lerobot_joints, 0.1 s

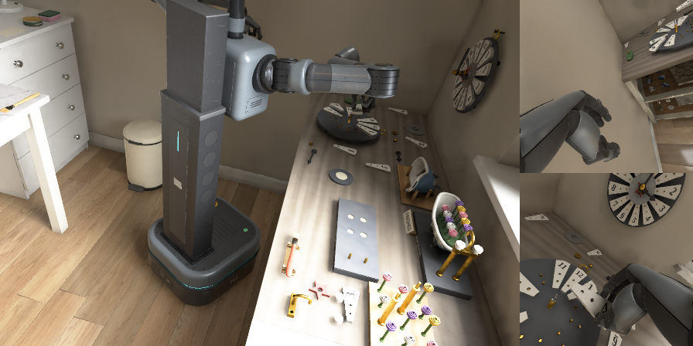R joints 80 93 -84 136 62 -94 124, 500 -321 905, 1 0 -100, 48 -88 1, 24, tips 17 25 124, 25 65 124, 6 66 124, -14 43 57. L joints 93 111 -91 123 106 -45 -2, 526 343 952, 1 0 -100, -87 50 -1, 40, tips 17 -18 124, 26 -75 125, 6 -75 125, -13 -40 67. Torso joints 530. Base. Camera -838 -865 1530, 64 47 -60, 67 -73 15
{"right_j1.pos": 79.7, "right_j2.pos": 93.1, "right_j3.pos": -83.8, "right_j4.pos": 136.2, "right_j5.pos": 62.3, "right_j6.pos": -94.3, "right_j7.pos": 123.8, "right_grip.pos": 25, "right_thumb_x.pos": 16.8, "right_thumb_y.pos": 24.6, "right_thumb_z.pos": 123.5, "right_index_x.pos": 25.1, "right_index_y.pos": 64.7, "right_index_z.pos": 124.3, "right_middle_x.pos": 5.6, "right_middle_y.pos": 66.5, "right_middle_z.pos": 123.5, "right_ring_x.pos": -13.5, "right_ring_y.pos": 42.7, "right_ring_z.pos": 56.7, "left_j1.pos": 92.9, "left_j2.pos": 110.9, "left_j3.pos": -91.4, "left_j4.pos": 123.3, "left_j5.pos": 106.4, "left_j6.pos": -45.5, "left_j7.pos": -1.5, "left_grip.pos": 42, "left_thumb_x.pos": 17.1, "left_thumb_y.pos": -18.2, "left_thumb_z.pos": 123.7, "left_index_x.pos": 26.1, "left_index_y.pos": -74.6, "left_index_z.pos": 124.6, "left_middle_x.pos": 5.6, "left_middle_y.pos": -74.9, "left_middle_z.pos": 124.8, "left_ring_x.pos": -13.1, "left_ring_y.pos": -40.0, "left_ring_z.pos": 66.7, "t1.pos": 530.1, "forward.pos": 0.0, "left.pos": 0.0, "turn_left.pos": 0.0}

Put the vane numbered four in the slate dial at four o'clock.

{"right_j1.pos": 79.7, "right_j2.pos": 83.9, "right_j3.pos": -82.9, "right_j4.pos": 136.8, "right_j5.pos": 70.4, "right_j6.pos": -106.1, "right_j7.pos": 144.5, "right_grip.pos": 10, "right_thumb_x.pos": 20.2, "right_thumb_y.pos": 50.2, "right_thumb_z.pos": 115.2, "right_index_x.pos": 24.1, "right_index_y.pos": 55.5, "right_index_z.pos": 121.7, "right_middle_x.pos": 5.6, "right_middle_y.pos": 55.8, "right_middle_z.pos": 119.4, "right_ring_x.pos": -13.4, "right_ring_y.pos": 42.8, "right_ring_z.pos": 56.7, "left_j1.pos": 93.0, "left_j2.pos": 110.9, "left_j3.pos": -91.4, "left_j4.pos": 123.3, "left_j5.pos": 106.4, "left_j6.pos": -45.5, "left_j7.pos": -1.5, "left_grip.pos": 42, "left_thumb_x.pos": 17.0, "left_thumb_y.pos": -18.2, "left_thumb_z.pos": 123.8, "left_index_x.pos": 25.7, "left_index_y.pos": -74.7, "left_index_z.pos": 124.5, "left_middle_x.pos": 5.6, "left_middle_y.pos": -75.0, "left_middle_z.pos": 124.8, "left_ring_x.pos": -13.4, "left_ring_y.pos": -40.7, "left_ring_z.pos": 66.2, "t1.pos": 530.1, "forward.pos": 0.0, "left.pos": 0.0, "turn_left.pos": 0.0}
